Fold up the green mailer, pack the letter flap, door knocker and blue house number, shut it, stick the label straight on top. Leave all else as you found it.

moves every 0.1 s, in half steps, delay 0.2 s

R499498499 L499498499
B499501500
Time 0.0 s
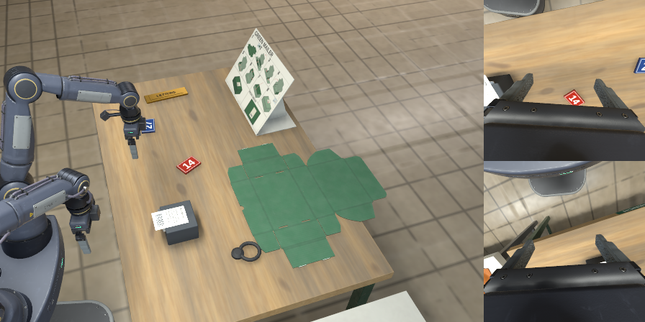C546 R393786451500600500492500600110e363696386 L411791553500600500492500600110e346702522

R497500497 B498503499
B496507497
B494510496
B492514494
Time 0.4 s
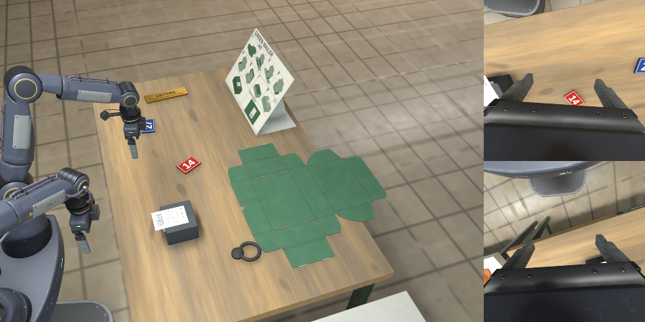C546 R393786452500600500493500600110e362696387 L411791554500600500493500600110e345702523

B491517493
B489521492
B487524491
B484528489
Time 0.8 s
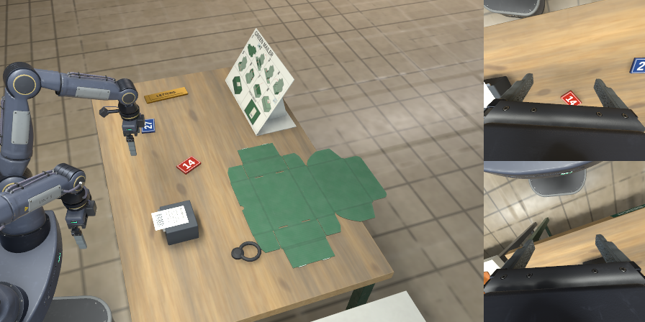C546 R389786457500600500494500600110e357696393 L409791558500600500495500600110e343702529

B483530487
B481534486
B479537485
B478540484
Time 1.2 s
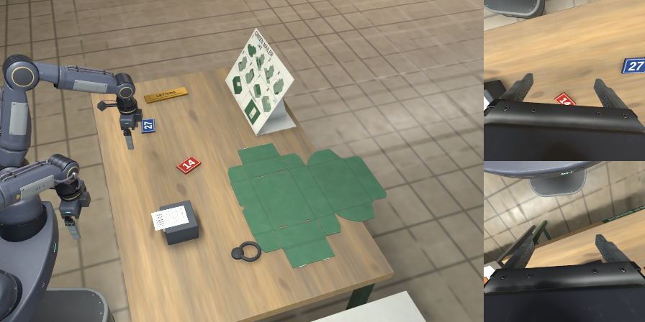C546 R382786466500600500498500600110e348696403 L405791567500600500498500600110e338702540

B477542483
B475546482
B473548481
B472551479
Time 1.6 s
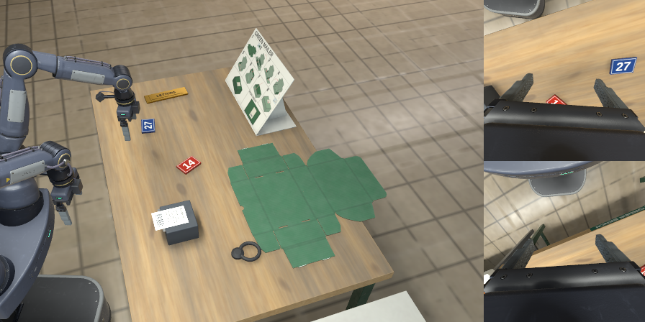C546 R372786480500600500503500600110e336696418 L401791579500600500503500600110e333702555

B471552479
B470555478
B469557477
B468559477
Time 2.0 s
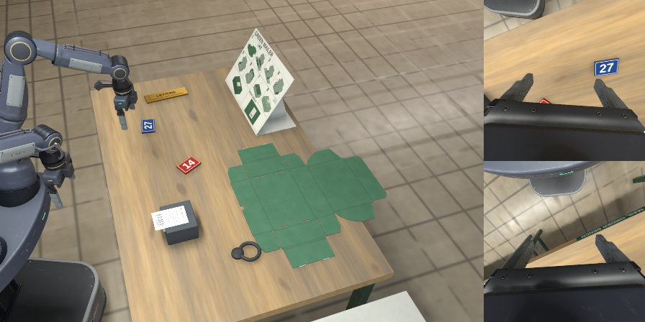C546 R361786497500600500509500600110e321696439 L396791595500600500509500600110e327702576

B466562475
B466562475
B465564474
B465565474
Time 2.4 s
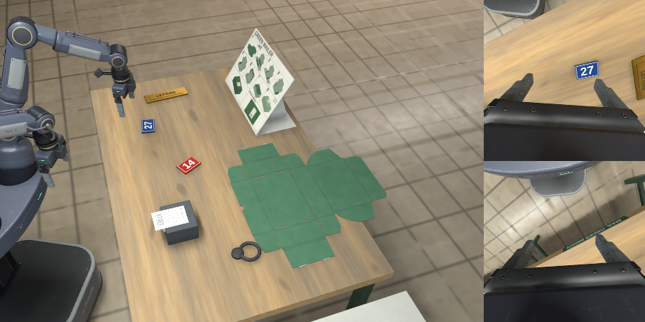C546 R350786519500600500516500599110e306696463 L392791614500600500516500599110e321702599

B464567474
B463567474
B462570472
B463569472
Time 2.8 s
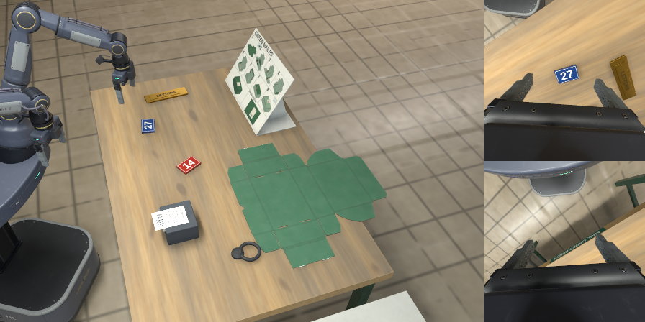C546 R340786543500600500524500597110e291696490 L389791634500600500524500597110e317702625

B463570472
B462571472
B462569473
B461570472
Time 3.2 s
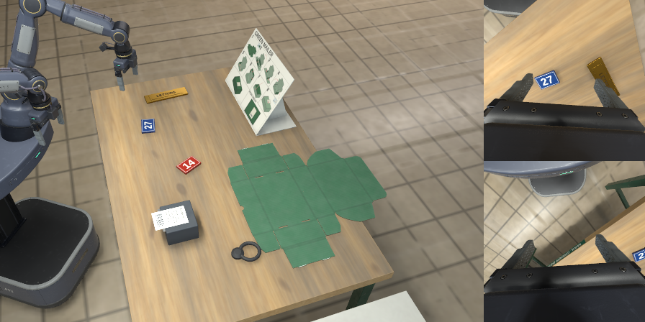C546 R331786569500600500531500595110e279696520 L387792656500600500531500595110e315702652

B462570472
B462571472
B462570472
B463568473
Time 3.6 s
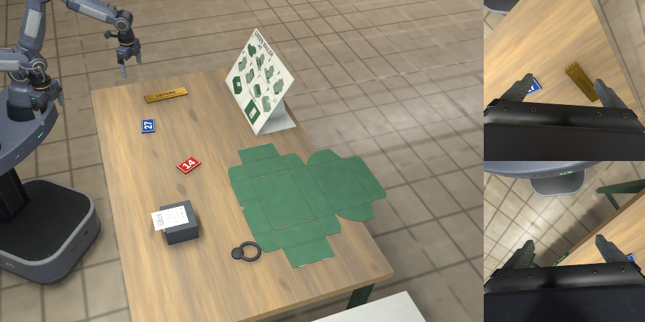C546 R325786595500600500539500592110e268696551 L387791678500600500539500592110e315702680

B464568473
B465565474
B465564474
B466562475
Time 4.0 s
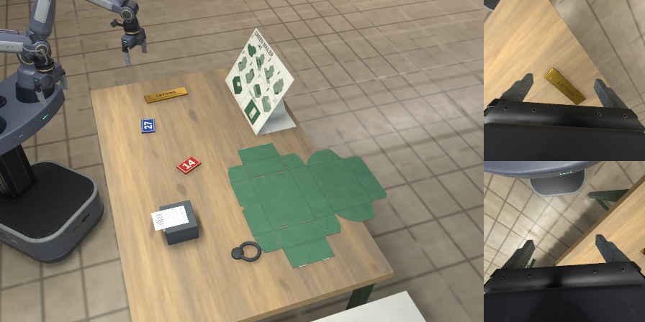C546 R320786622500600500546500589110e261696582 L389792699500600500546500589110e318702707

B467561476
B468559476
B469558477
B470555478
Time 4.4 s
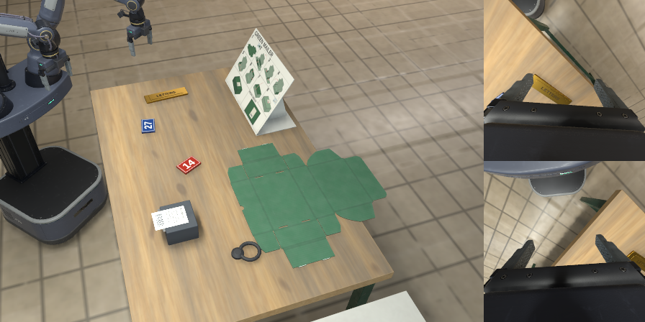C546 R318786645500600500552500585110e256696610 L392791718500600500552500585110e322702731

B471552479
B471551479
B474548481
B475546482
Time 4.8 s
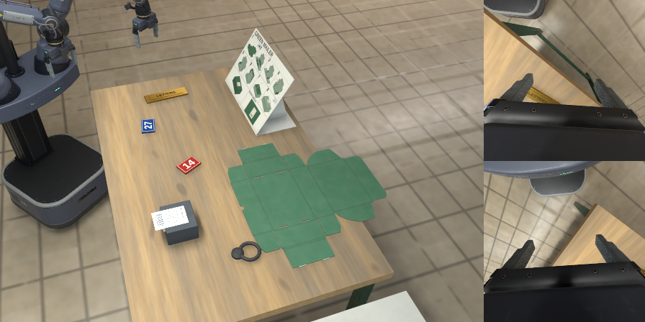C546 R317786667500600500557500582110e253696635 L396791734500600500558500582110e326702751

B477542483
B478540484
B480536486
B481534487
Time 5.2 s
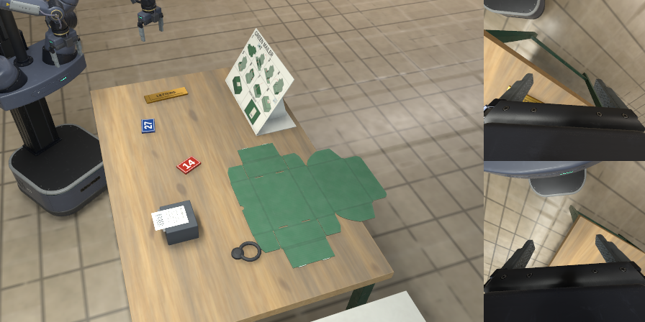C546 R318786684500600500562500579110e252696656 L400791747500600500562500579110e331702768

B483531487
B484528488
B486524490
B488520492
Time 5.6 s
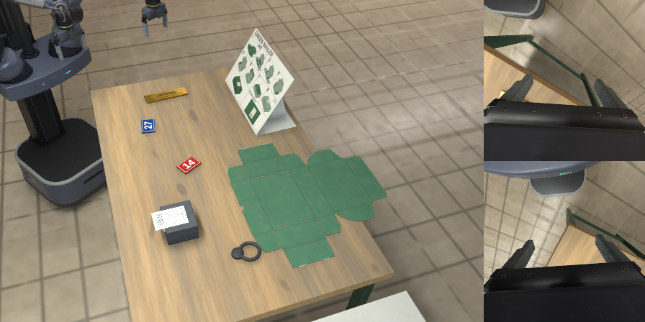C546 R319786696500600500564500576110e252696671 L403791756500600500565500576110e335702780

B490517493
B492514494
B495510496
B496507498
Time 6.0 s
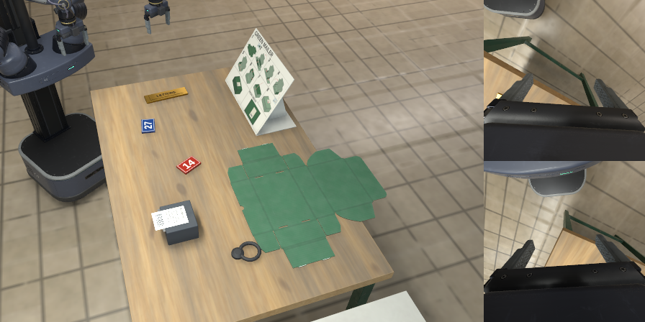C546 R320786703500600500566500575110e252696679 L405791762500600500566500575110e338702786

hold
B499502499
B500504497
B499508495
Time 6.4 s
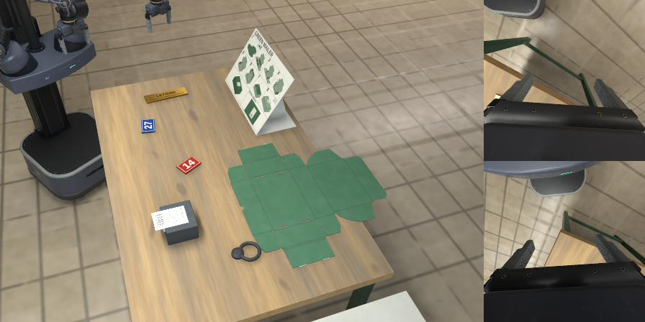C546 R320786705500600500566500575110e252696681 L406791763500600500566500575110e338702788

B499512493
B498515491
B498518489
B498522487
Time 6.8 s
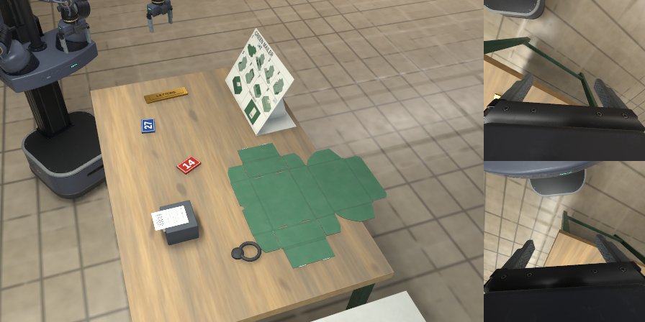C546 R322786707500600500568500574110e254696685 L409791764500600500568500573110e342702790

B498527484
B497530482
B496533480
B496536479
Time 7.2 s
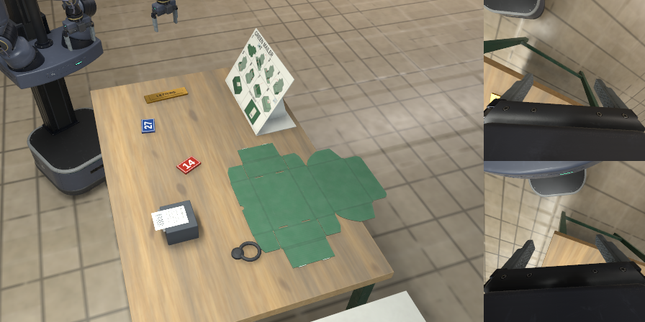C546 R326786713500600500571500570110e257696694 L415791765500600500571500570110e350702795

B496540476
B496543474
B496546472
B495550471
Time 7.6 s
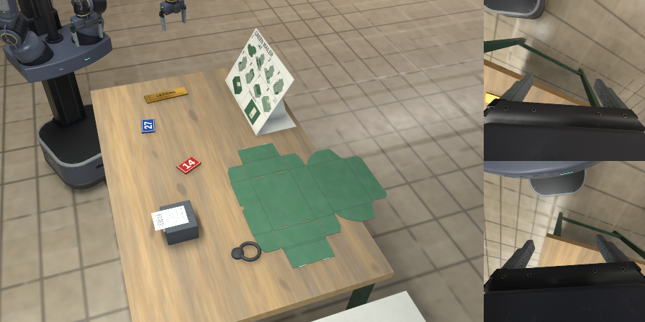C546 R333786721500600500576500566110e263696707 L426791768500600500576500565110e362702801

B495551470
B495555467
B495558465
B494561464
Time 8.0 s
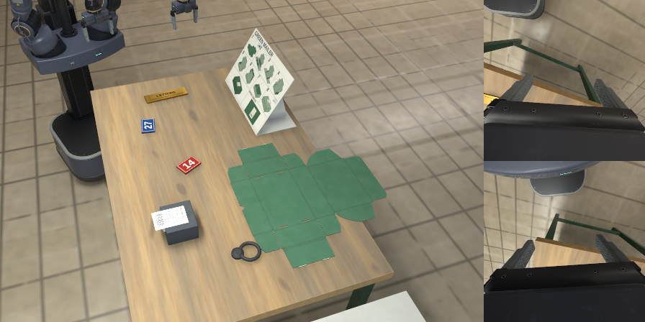C546 R344786731500600500581500559110e273696723 L440791770500600500581500559110e380702809

B494563463
B495564462
B495568459
B494568459
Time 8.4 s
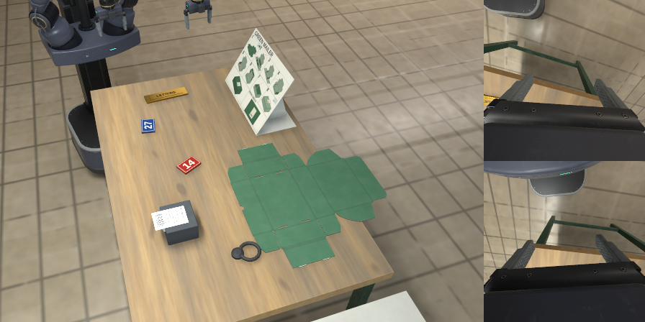C546 R357786743500600500587500549110e286696742 L457791770500600500587500549110e402702816

B494571457
B494572457
B494575456
B494577455
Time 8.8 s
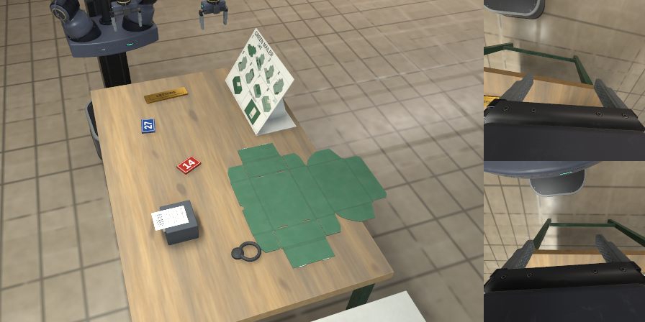C546 R374786753500600500592500539110e303696761 L476791769500600500592500539110e427702820

B494578454
B494578453
B494578453
B494578454
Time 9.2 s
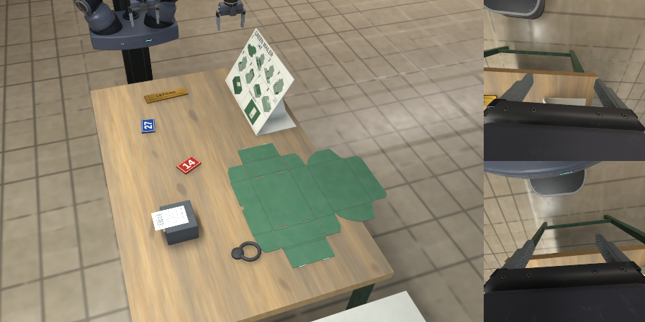C546 R394786763500600500597500526110e325696780 L498791764500600500597500526110e455702822

B494581452
B494580452
B494578453
B494580452
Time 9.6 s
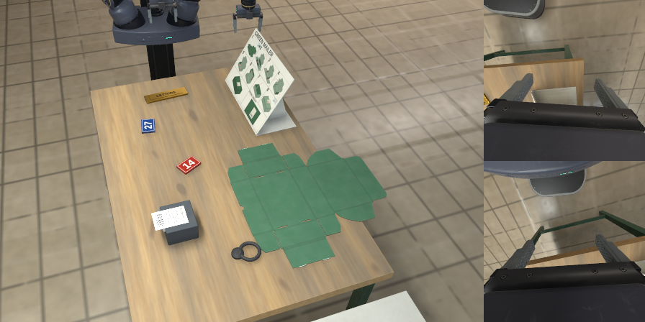C546 R416786770500600500599500513110e349696796 L519792757500600500599500513110e484702820

B494579453
B493581452
B493580453
B494577454
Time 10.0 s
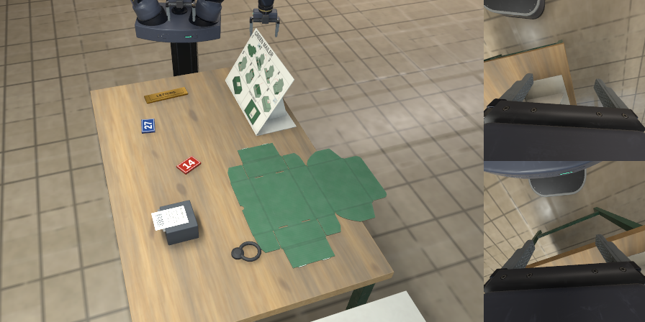C546 R438786773500600500600500499110e376696809 L538791746500600500600500499110e513702814

B494576454
B494576455
B494573457
B494572457
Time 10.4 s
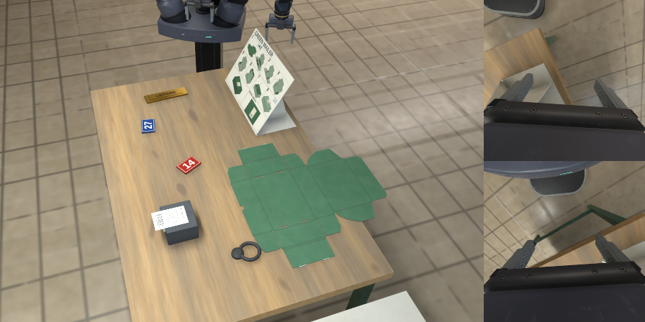C546 R460786774500600500599500485110e403696818 L556792734500600500599500485110e540702804

B494572457
B495571458
B495567460
B494565461
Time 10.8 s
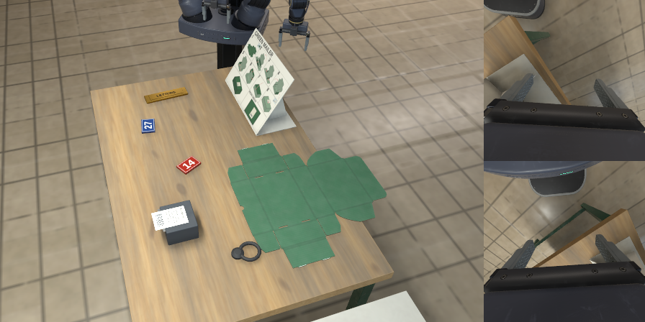C546 R481786772500600500596500473110e429696822 L571792721500600500596500473110e563702792

B494563462
B495561464
B495559465
B495556466
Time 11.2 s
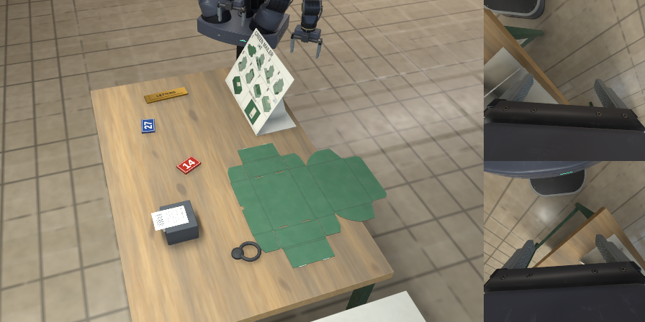C546 R498786768500600500593500463110e453696824 L582791707500600500593500463110e582702779

B495553468
B495550470
B495548472
B496545473
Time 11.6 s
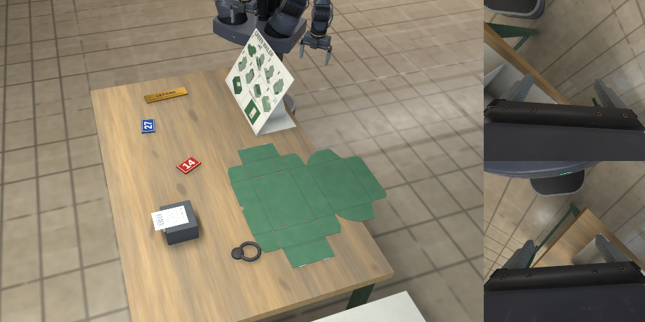C546 R512786763500600500589500454110e473696823 L590791695500600500589500454110e597702766

B496541476
B497537478
B497535479
B497531481
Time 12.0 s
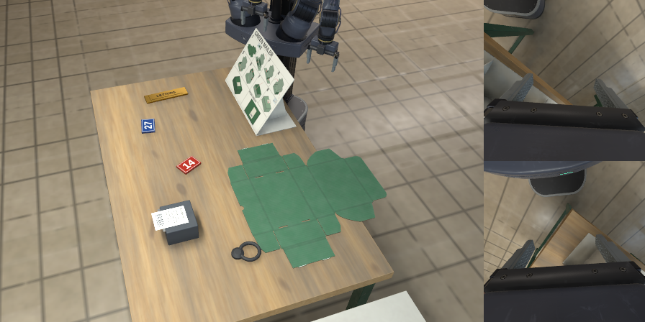C546 R523786759500600500586500448110e488696821 L596791685500600500585500448110e608702756

B497527484
B497523486
B498520488
B498517490
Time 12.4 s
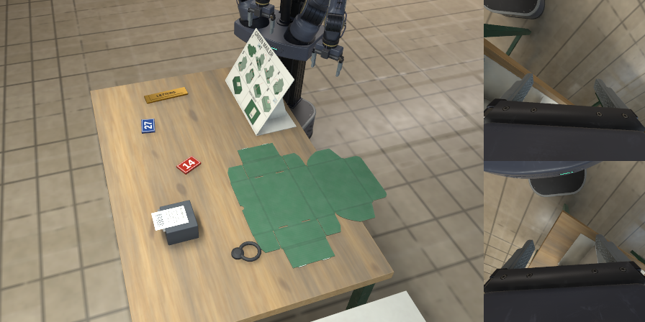C546 R530786755500600500583500444110e498696819 L599791678500600500583500444110e615702748

B499512493
B499509495
B499505497
hold
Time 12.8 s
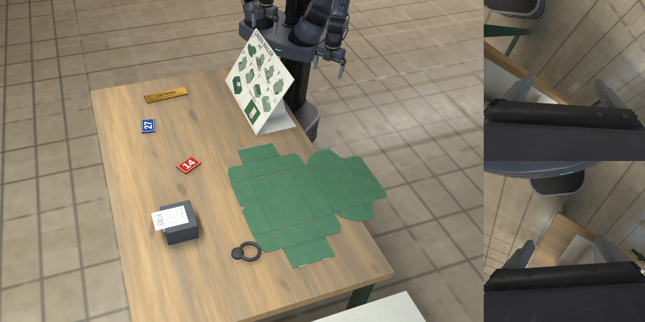C546 R534786753500600500582500442110e503696818 L601791674500600500581500442110e619702744

hold
hold
hold
hold
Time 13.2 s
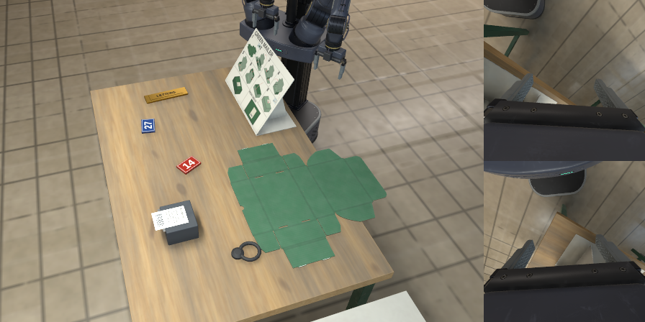C546 R534786753500600500581500442110e504696818 L601791674500600500581500442110e619702744

B500501499
B500507497
B501517493
B502529488
B503539483
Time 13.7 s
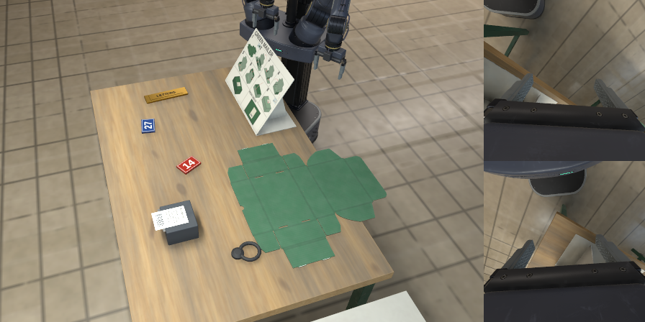C546 R535786753500600500581500441110e506696817 L601791673500600500581500441110e621702742

B504547480
B505555476
B505562473
B505566471
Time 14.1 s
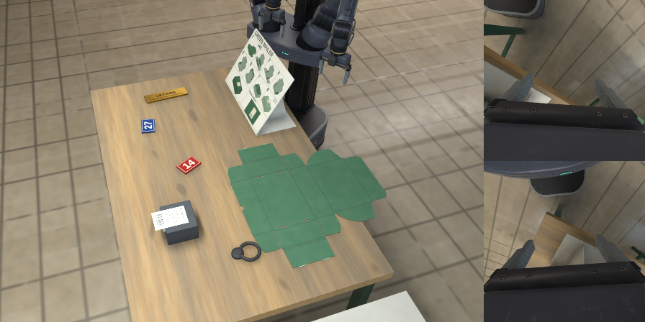C546 R544786743500600500578500437110e520696808 L607791661500600500578500437110e630702726

B506568471
B506570470
B506571470
B506570470
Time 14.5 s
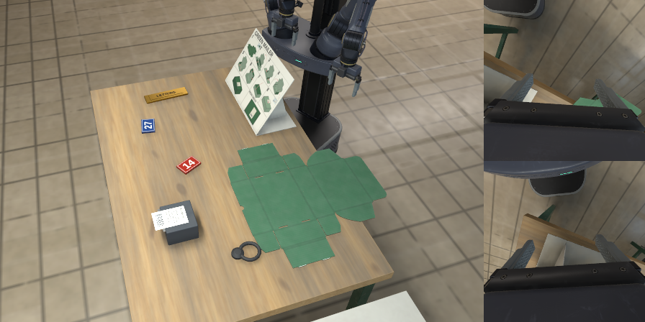C546 R559786727500600500573500431110e540696794 L614791640500600500573500431110e643702703

B506567471
B505561473
B505555476
B504546480
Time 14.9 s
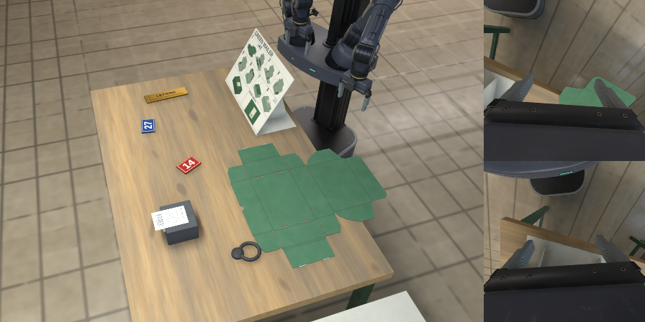C546 R572786710500600501566500425110e559696778 L620792618500600500566500425110e654702679

B503537484
B502528488
B501517493
B500508497
